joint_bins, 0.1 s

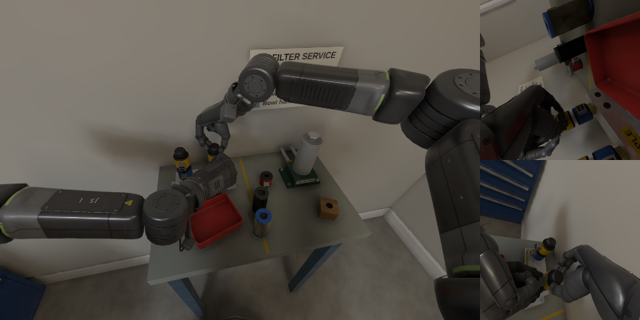R joints 111 34 -98 94 99 -52 6, 539 -45 962, 0 1 -100, 58 82 0, 24, tips 16 25 124, 24 64 125, 6 64 125, -10 40 66, -21 39 59. L joints 92 27 -103 123 -2 -57 15, 504 -47 927, 95 -1 -31, 1 100 0, 4, tips 15 -33 124, 16 -60 125, 7 -45 62, -10 -43 56, -22 -42 51. Torso joints 216. Base. Head -12 38. Camera 136 -20 1305, 69 -17 -70, -21 -98 2

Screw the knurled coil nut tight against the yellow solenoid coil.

128 128 128 128 128 128 128 17 129 134 126 128 126 127 128 125 127 128 128 127 128 128 127 128 128 128 128 128 128 128 0 128 128 128 128 128 128 128 128 128 128 128 128 128 128 128 128 128 128 128 128 128
